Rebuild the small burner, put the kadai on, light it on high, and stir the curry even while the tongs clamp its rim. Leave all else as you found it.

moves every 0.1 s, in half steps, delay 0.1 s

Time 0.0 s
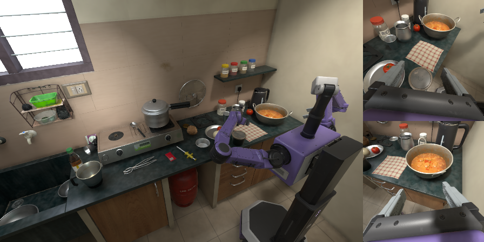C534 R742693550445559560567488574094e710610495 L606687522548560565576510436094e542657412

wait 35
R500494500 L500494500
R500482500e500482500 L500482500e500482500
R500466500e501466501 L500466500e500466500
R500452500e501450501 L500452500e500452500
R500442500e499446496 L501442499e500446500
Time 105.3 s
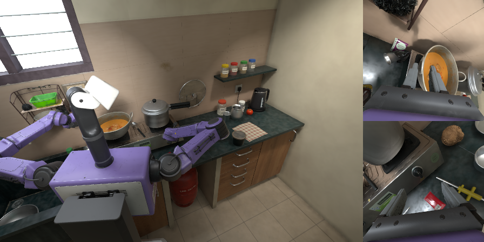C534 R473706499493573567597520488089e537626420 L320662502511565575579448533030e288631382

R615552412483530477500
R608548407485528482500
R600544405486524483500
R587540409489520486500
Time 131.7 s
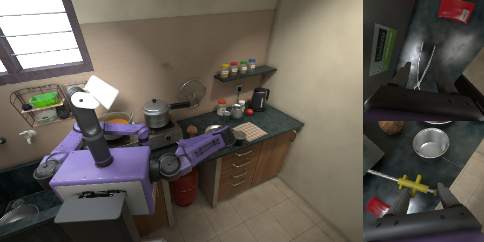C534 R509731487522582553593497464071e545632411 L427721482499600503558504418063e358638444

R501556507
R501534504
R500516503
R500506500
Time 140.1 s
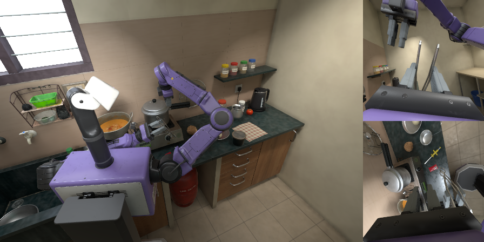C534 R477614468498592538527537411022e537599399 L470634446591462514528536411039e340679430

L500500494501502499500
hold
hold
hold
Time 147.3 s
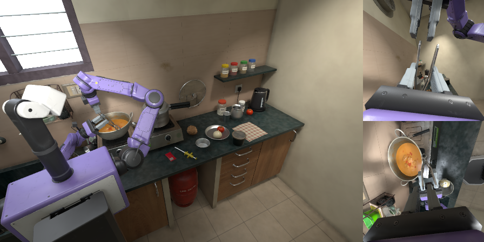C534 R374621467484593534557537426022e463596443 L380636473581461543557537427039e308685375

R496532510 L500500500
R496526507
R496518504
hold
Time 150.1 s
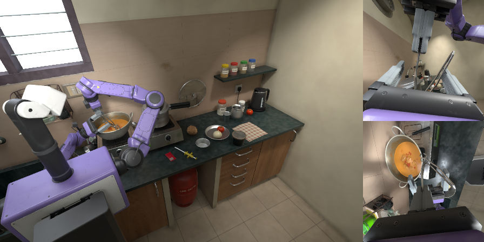C534 R373627469484593534557537426004e463599446 L380636473582461542556538426094e309685375

L507504490
L506504492
R500502500 L503504494
R499506501 L499508499
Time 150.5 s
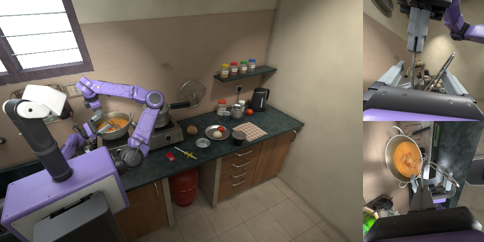C534 R373627469484593534557537426004e463599446 L382637472582461542556538426094e308686375

R496514504 L496514501
R493522510499500499500 L493522507
R490530513 L491528508
R487534515497502497500 L490532510
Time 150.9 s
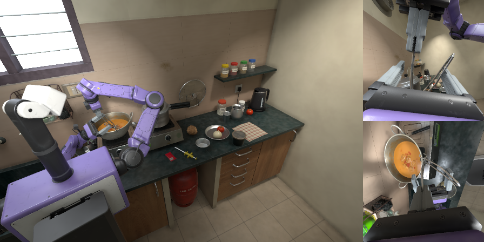C534 R373630470484593534557536426004e462600447 L381640472582461542556538426094e309687374

R487534515496502499500 L489530511
R489530514 L489524511e513510499
R490520513 L486514514e508502503
R491510511 L486504517e503494509
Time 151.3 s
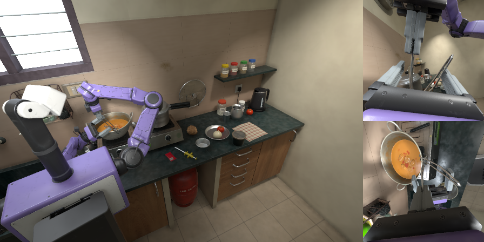C534 R370636473485594532556535425004e460601449 L379645474582461542556538426094e310688374

R493500510499500499500 L486496517e494484511
R494498508 L489494514e490484510
R496496504 L491496511e490486507
hold
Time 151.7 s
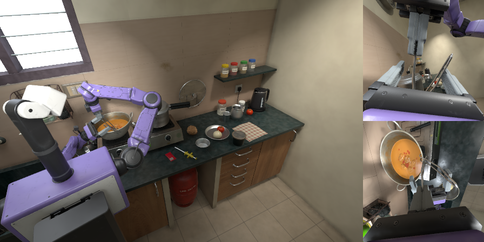C534 R369636475486594531556534425004e459602449 L377645477582461542556538426094e310687375

hold
hold
L500500497500498500460
L499500499500500500460
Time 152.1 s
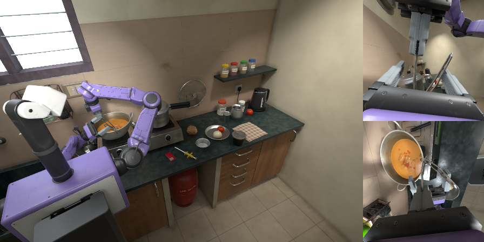C534 R369636475486594531556534425004e458601449 L376645478582461542556538426094e310686376

L500500500500500500460
L500498500500500500460
L500498500500500500460
L499500501500500500490
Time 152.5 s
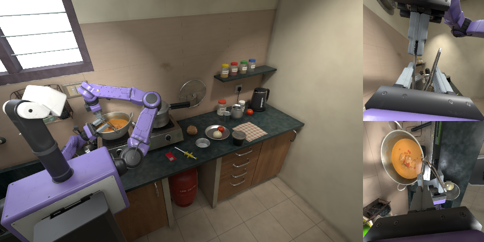C534 R369636475485594532557534425004e458601449 L376645478582461542556538427049e309686376

L500500500500500500490
L500500500500500500490
hold
hold
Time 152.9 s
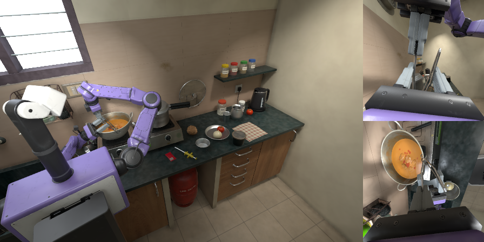C534 R369636475485594532557534425004e458601449 L376645478582461543556538427049e309686376

hold
hold
hold
hold
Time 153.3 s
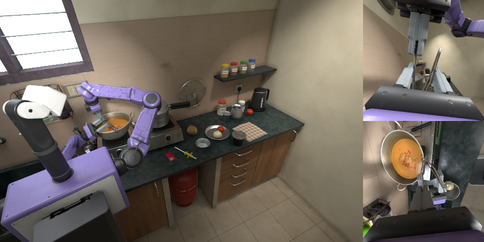C534 R369636475485594532557534425004e458601449 L376645478582461543556538427049e309686376

R501500499500502500518
hold
hold
hold
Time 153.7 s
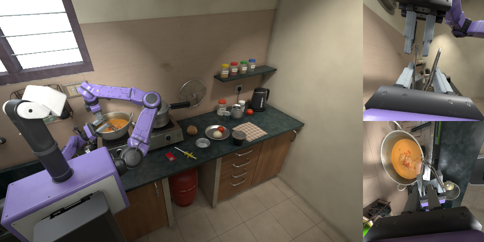C534 R369636475486594532556534425022e459601449 L376645478581461543557537426049e309686376

hold
hold
R500496497
R501492496
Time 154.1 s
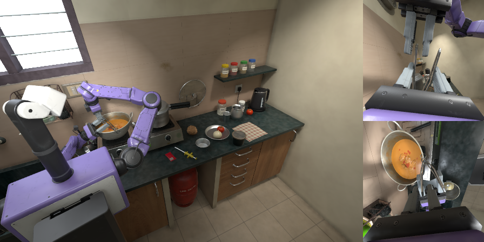C534 R369636475486594532556534424022e458601449 L376645478581461543557537426049e309686376

R504478493
R507460487500498500500 L500500500
R514454494503492500500
R521462513506484500500
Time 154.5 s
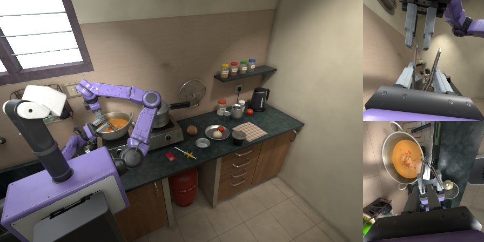C534 R370632474486594532557534425022e459600448 L376645478581461543557537426049e309686376

R532490544508470500503
R542522577514456500500
R552552598518446499505
R559570605524442499500 L501500499
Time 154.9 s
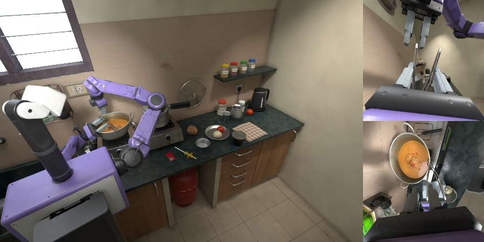C534 R375631482479592534570538440030e464603448 L376645478581460543557537426049e310686376

R564582599527440496503
R567588591531440495500
R572594581534442492503
R576596574537444489500
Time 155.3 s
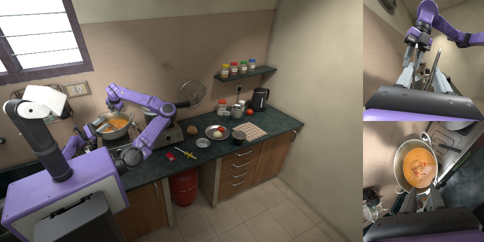C534 R386645500468586539587543476036e477617448 L376645478581461543557537426049e309686376

R580600564540446486500
R582602554541446485500
R586606542543448481500
R589608530545448478500
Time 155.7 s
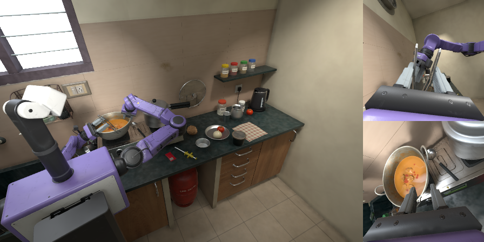C534 R400663511460579546591537516036e489634442 L376645478581461543557537426049e309686376

R589606519548450475500
R588600509547454473500
R576586501543462475500
R561564496533472479500
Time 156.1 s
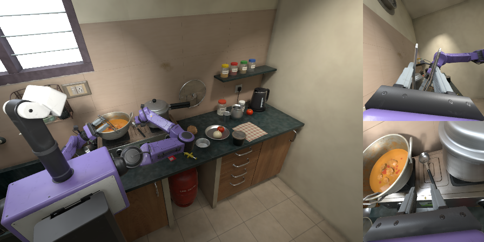C534 R416681515456571555585514550036e499652429 L376645478581461543557537426049e309686376

R537540495523482486500e514524455
R517520497
hold
R500500500
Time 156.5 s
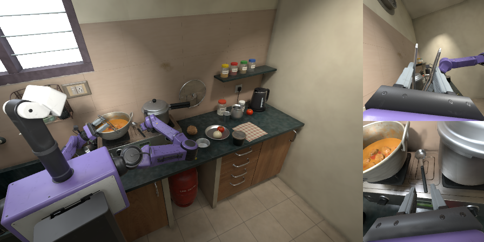C534 R422688514455567559580500560036e502658419 L376645478581461543557537427049e309686376

hold
hold
hold
hold
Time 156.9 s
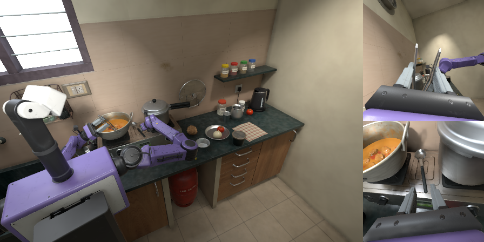C534 R422688514455567559580500560036e502658419 L376645478581461543557537426049e309686376

R494508508
R486520520
R470540538
R459556552
